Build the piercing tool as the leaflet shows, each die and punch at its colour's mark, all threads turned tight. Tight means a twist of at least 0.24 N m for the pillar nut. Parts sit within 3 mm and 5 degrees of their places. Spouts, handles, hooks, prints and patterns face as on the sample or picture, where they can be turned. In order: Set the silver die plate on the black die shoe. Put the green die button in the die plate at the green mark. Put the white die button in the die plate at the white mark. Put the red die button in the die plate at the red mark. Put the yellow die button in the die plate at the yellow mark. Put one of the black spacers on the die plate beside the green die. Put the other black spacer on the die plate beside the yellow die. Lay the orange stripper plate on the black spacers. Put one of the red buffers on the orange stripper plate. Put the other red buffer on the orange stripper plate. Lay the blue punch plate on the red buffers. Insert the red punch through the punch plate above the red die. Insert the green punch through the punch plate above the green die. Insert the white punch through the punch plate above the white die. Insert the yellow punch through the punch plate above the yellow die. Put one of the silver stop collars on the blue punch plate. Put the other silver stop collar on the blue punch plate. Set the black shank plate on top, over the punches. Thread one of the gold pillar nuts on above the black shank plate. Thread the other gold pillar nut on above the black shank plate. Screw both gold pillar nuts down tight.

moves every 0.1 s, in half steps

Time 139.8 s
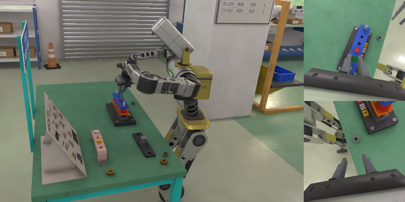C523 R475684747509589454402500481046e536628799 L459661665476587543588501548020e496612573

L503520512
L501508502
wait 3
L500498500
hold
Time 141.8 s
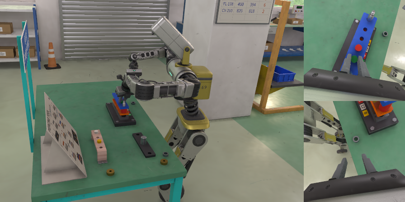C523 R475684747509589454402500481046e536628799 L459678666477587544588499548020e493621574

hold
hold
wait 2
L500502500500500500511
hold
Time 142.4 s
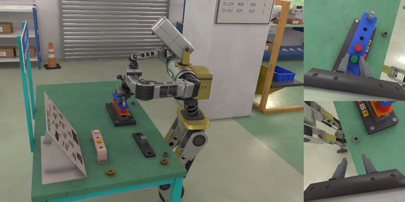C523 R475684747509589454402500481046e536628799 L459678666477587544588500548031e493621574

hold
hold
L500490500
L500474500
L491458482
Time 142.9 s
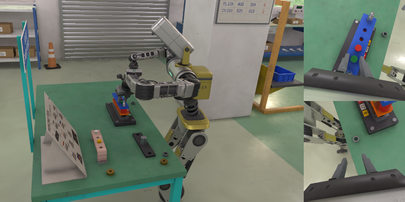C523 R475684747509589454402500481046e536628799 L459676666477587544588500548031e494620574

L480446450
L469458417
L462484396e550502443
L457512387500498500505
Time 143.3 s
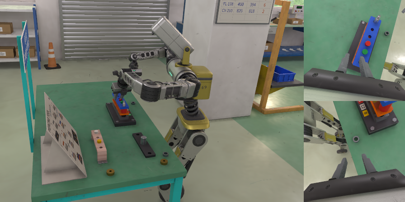C523 R475684747509588454402500481046e536628799 L453668650477587544588500548031e502619564

L456524386
L456530386
L456530386
L457530387
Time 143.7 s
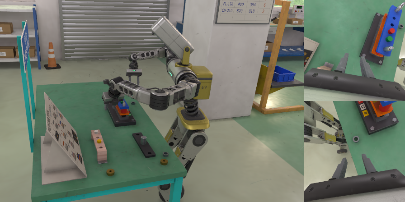C523 R475684747509588454402500481046e536628799 L445673629476587544587499549036e512625555

L456530386
L457530387
L460530393
L467524412
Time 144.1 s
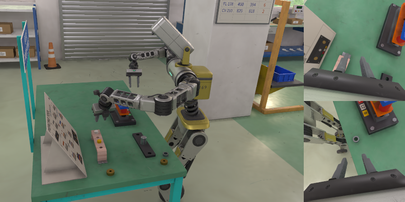C523 R475684747509589454402500481046e536628799 L435680602476587544587499549036e515629552

L477516438e496502502
L489508468
L494502487
hold
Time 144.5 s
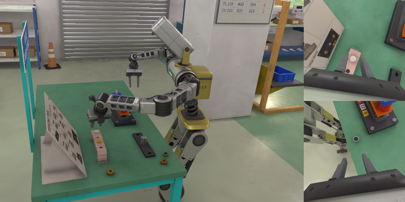C523 R475684747509589454402500481046e536628799 L432682593476587544587500549036e515630552

hold
hold
hold
L501510502
L500520500
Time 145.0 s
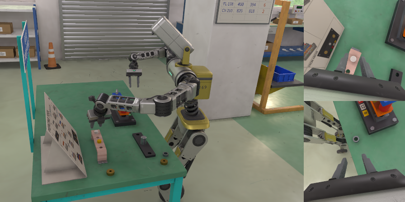C523 R475684747509589454402500481046e536628799 L431683593476587544587500549036e515630552

L500530500
L498534501
L500530500
L500522500
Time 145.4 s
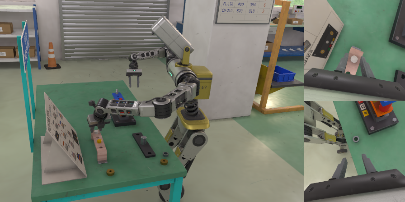C523 R475684747509589454402500481046e536628799 L431690593476587544587500548036e514633553

L500512500
hold
hold
L500498500500500500464
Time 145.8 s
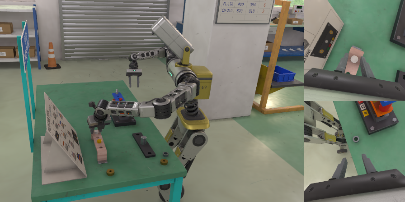C523 R475684747509589454402500481046e536628799 L431691593476587544587500549036e514633553

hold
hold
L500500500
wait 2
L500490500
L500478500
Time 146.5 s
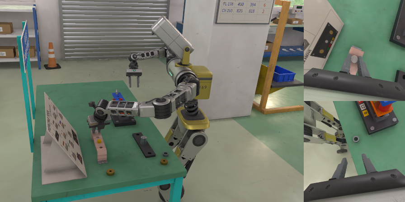C523 R475684747509589454402500481046e536628799 L431691593476587544587500549020e514633553

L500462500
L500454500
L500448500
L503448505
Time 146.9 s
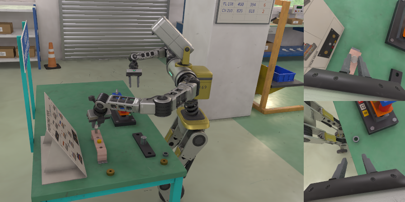C523 R475684747509589454402500481046e536628799 L431683593476587544587500549020e515630552

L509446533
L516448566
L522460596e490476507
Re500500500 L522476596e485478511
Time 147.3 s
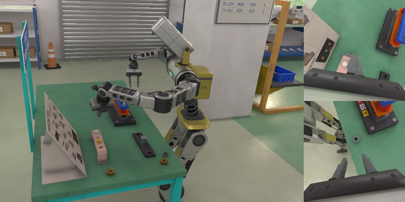C523 R475684747509589454402500481046e536627799 L434672602476587543587500549000e514625553

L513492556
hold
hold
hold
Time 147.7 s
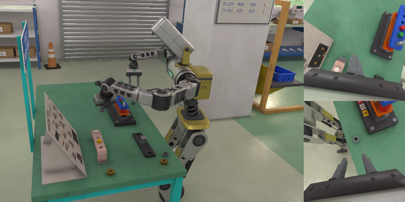C523 R475684747509589454402500481046e536628799 L436670612476587544587500549000e513624554

L499502498500500500536
L497510484
L491524462
L483542433
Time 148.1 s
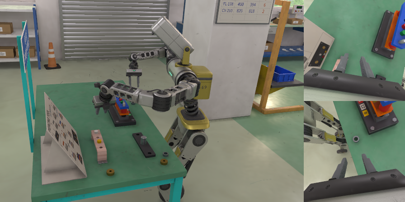C523 R475684747509589454402500481046e536628799 L435672609476587543587500549036e513625553

L477556416
L482550425
L487532451501502502500
L493514477
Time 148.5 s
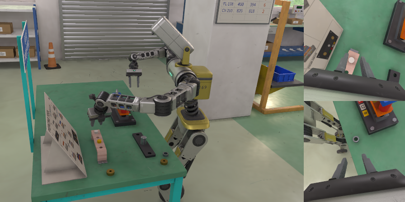C523 R475684747509589454402500481046e536628799 L431682594476586544588500548036e515630552

hold
L500500500
hold
hold
L500510500
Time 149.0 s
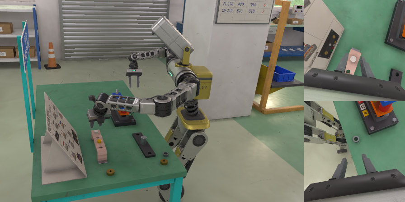C523 R475684747509589454402500481046e536628799 L431682593476586544588500548036e515630552

L500520500499498498500
L500530500
L500534500
L502532499
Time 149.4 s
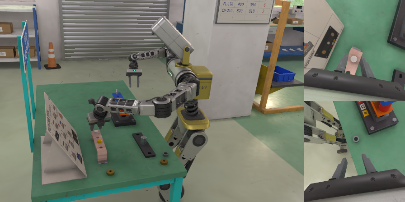C523 R475684747509589454402500481046e536628799 L431687593476587544587500549036e514633553

L500522500
L500512500
hold
hold
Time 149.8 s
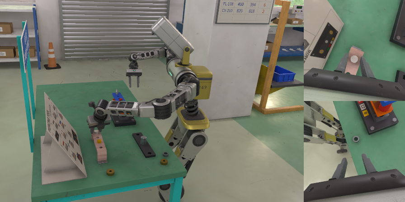C523 R475684747509589454402500481046e536628799 L431691593476587544587500549036e514634553

L500498500500500500464
hold
hold
L500500500
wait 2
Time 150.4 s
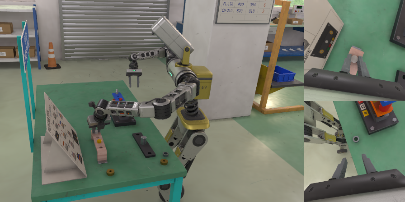C523 R475684747509589454402500481046e536628799 L431691593476587544587500549020e514634553

L500490500
L500478500
L500462500
L500454500
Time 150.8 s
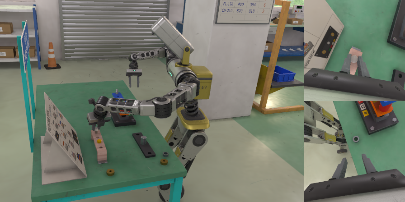C523 R475684747509589454402500481046e536628799 L431685593476587544587500549020e514632553

L500448500
L503448505
Re502500499 L509446533e500472500
L516448566e499468503
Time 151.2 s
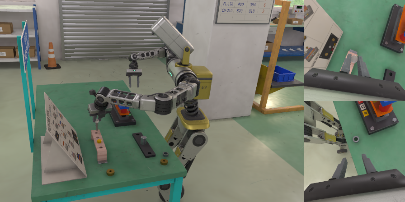C523 R475684747509589454402500481046e536628799 L433674597476587544587500549020e515628552

Re500500500 L522458598
L528472615e480484514
L530476623e474486519
L530480623500500500500e466482527
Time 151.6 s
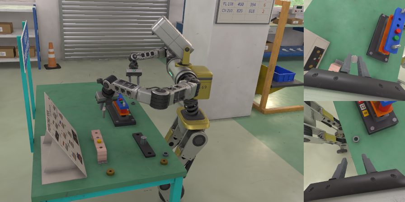C523 R475684747509589454402500481046e536628799 L439668622476587543587500549020e511623555

L530476623
L531478625
L531478625
L530478623
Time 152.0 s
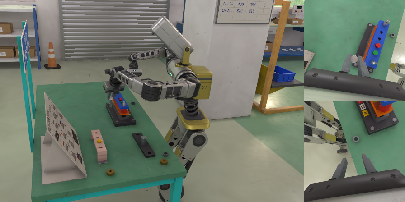C523 R475684747509589454402500481046e536628799 L445663649476587543587500549020e501618565

L530476623
L532480622e453466578
L530486619e456470585
L526496610e463478584
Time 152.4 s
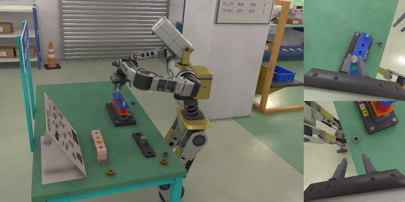C523 R475684747509589454402500481046e536628799 L452660675476587543587500549019e491611581

L519510577
L512520543
L503514516
hold
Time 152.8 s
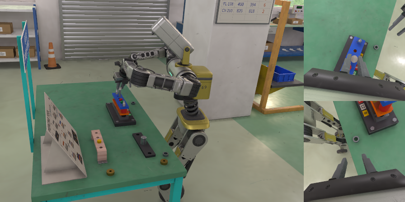C523 R475684747509589454402500481046e536628799 L454663684476587543587500549019e487610591

hold
L502500499
hold
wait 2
L499510498
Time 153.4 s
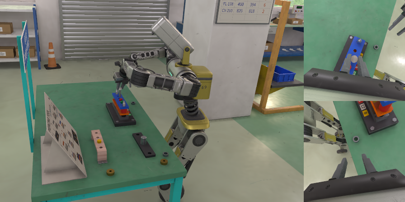C523 R475684747509589454402500481046e536628799 L454663684476587543587500549019e487610591

L499522498
L500526500
L500526500
L500530500
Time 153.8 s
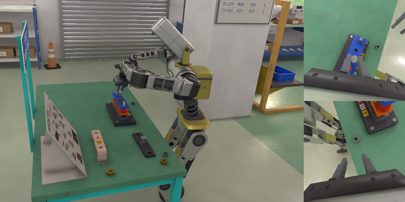C523 R475684747509589454402500481046e536628799 L454667684476587543587500549019e486613591

L500536500
L500536500
L500534500
L500528500
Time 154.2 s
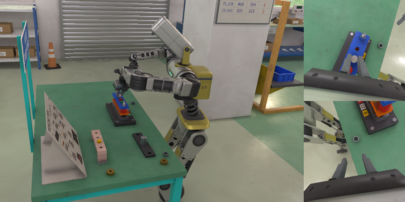C523 R475684747509589454402500481046e536628799 L454675683476587543587500549019e486617591

L501522502
hold
L502502499
hold
hold
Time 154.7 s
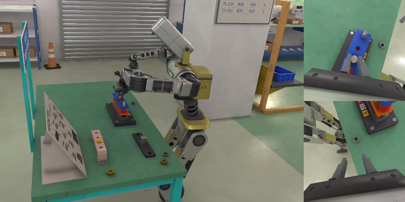C523 R475684747509589454402500481046e536628799 L454678684476587543587500549019e485618591

hold
L500502500500500500511
hold
hold
L500500500
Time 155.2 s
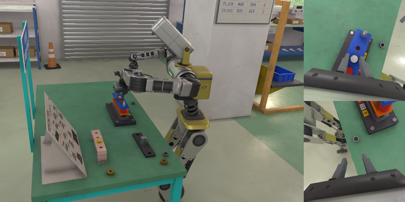C523 R475684747509589454402500481046e536628799 L454678684476587543587500549030e485619591

L500490500
L499472498
L496464473
L491470431
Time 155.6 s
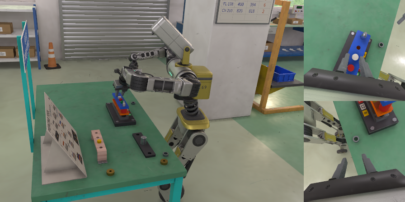C523 R475684747509588454402500481046e536628799 L453673680476587543587500549030e486616589

L487484393e543496413
L485498376e553508406
L483508371499500498505e559516410
L484514370e564522416
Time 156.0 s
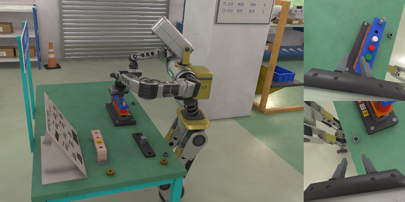C523 R475684747509588454402500481046e536628799 L450673653476587543587500549035e497618569

L484516370500500500500e569522422
L484516370
L483516371
L483516371
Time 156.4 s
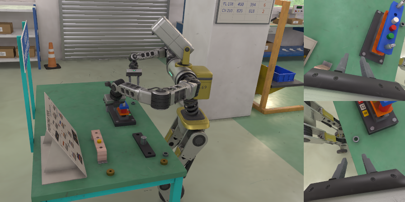C523 R475684747509588454402500481046e536628799 L446676625476587544587500549035e512623554

L483514371
L483514371
L485516372
L485516372e529508486
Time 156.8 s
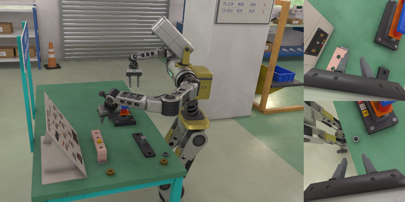C523 R475684747509588454402500481046e536628799 L443679597476587544587500549035e523627548

L483514373e518504491
L483514377e507506497
L487514398e498508501
L490508429
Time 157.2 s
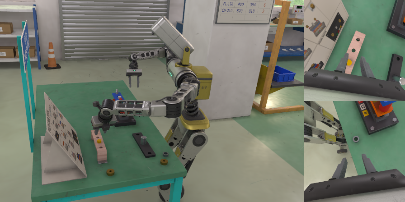C523 R475684747509589454402500481046e536628799 L440682573476587544587499549035e525628547

L494504461
hold
L499502498
hold
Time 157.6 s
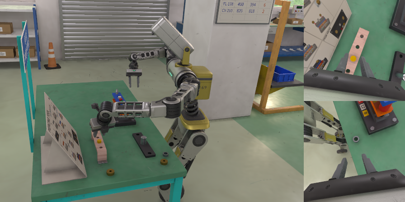C523 R475684747509589454402500481046e536628799 L439683570476587544587500549035e525629547

hold
L500500500500502500500
hold
hold
Re498488501 L500510500e500494500
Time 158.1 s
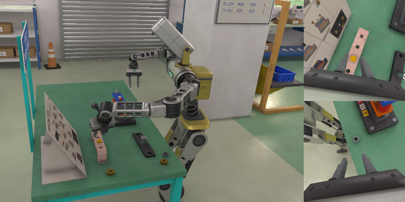C523 R475684747509589454402500481046e536628799 L439683569476587544588500548035e524629547

L500520500
L500530500
L498534501
L498528501
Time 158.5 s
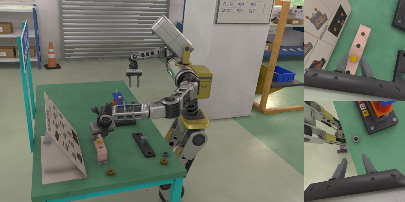C523 R475684747509589454402500481046e536627799 L439688570476587544588500548035e524630547

L500520500
L502512499
hold
hold
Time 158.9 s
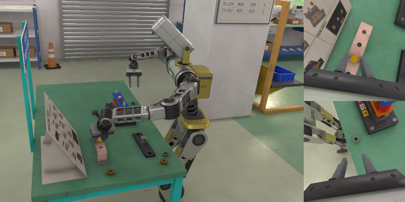C523 R475684747509589454402500481046e536627799 L439691570476587544588500548035e523631548

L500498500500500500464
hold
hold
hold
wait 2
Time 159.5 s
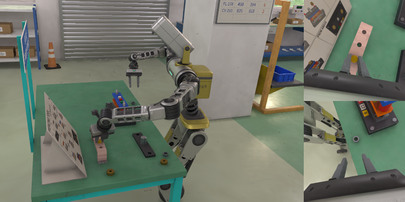C523 R475684747509589454402500481046e536627799 L439691570476587544588500548020e524631548

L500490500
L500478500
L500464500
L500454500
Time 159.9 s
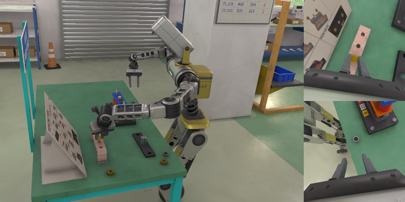C523 R475684747509589454402500481046e536627799 L439686570476587544588500548021e524630547

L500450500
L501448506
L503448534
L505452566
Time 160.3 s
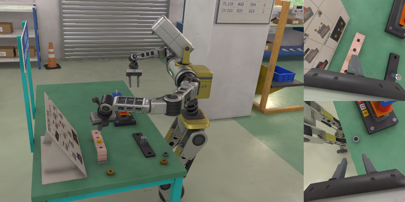C523 R475684747509589454402500481046e536627799 L440674574476587544588500548000e525626547

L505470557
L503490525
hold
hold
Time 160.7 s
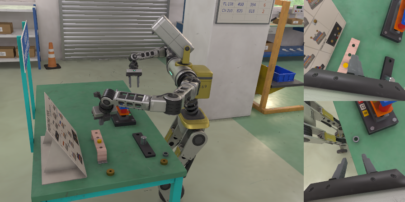C523 R475684747509589454402500481046e536627799 L440672580476587544588500548000e525625547

L500502500500500500536
L498508492
L499520483
L498536468
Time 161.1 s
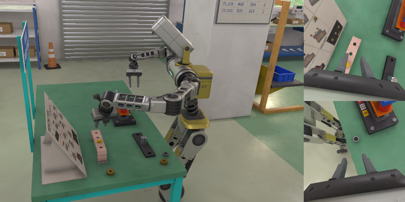C523 R475684747509589454402500481046e536627799 L440674578476587544588500548036e525625547

L495546458
L496540464
L498526477
L499512489
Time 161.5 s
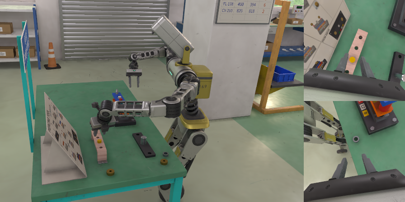C523 R475684747509589454402500481046e536627799 L440682571476587544588500548036e525628547

hold
hold
L500500500
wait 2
L499510498
L498520496
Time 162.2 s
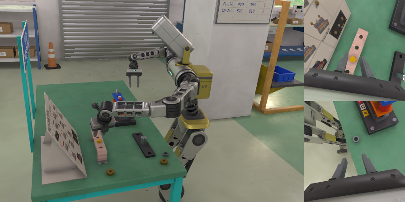C523 R475684747509589454402500481046e536627799 L439683570476587544588500548036e524629547

L500530496
L500534496
L499530498
L500522500
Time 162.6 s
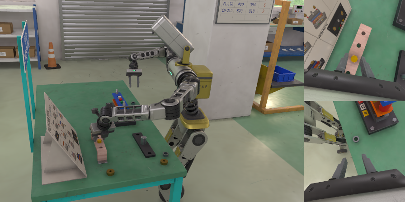C523 R475684747509589454402500481046e536627799 L439690570476587544588500548036e524631547

L500512500
hold
hold
L500500500501500502464
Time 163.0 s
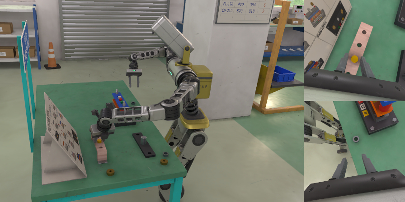C523 R475684747509589454402500481046e536627799 L439691570476587544588500548036e524632548

hold
hold
hold
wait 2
L500488500
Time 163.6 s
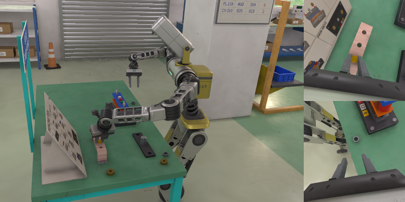C523 R475684747509589454402500481046e536627799 L439691570476586544588500548020e524632547

L500476500
L500462500
L500454500
L500450500
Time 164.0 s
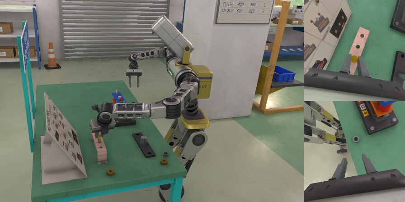C523 R475684747509589454402500481046e536627799 L439683570475586544588501548020e525630547

L501450506
L504448536
L507450570e500476500
L508462600e495478503
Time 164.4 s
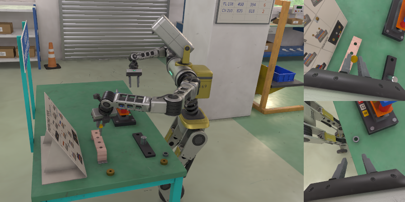C523 R475684747509589454402500481046e536626799 L440672580475587544588501548020e525626547

L510476619e487484506
L512482627502500499500
L511482630
L511482630
